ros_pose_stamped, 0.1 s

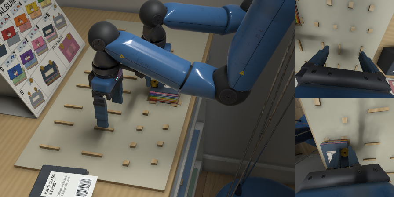R 427 24 67, 0 0 -100, 99 13 0, 24. L 494 226 102, 0 0 -100, 4 100 0, 94. Base. Camera 105 1167 918, 23 -76 -61, -96 -27 -2
right_pose: {position: {x: 0.4270, y: 0.0238, z: 0.0668}, orientation: {x: 0.660, y: 0.751, z: -0.001, w: 0.000}}
right_gripper: {position: 0.0240}
left_pose: {position: {x: 0.4936, y: 0.2260, z: 0.1018}, orientation: {x: 0.021, y: 1.000, z: -0.001, w: 0.001}}
left_gripper: {position: 0.0940}
base: {forward: 0.0000, left: 0.0000, turn_left: 0.000}

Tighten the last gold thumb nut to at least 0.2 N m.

right_pose: {position: {x: 0.4271, y: 0.0240, z: 0.0665}, orientation: {x: 0.663, y: 0.748, z: -0.001, w: 0.000}}
right_gripper: {position: 0.0390}
left_pose: {position: {x: 0.4939, y: 0.2260, z: 0.1020}, orientation: {x: 0.021, y: 1.000, z: 0.000, w: 0.001}}
base: {forward: 0.0000, left: 0.0001, turn_left: 0.000}
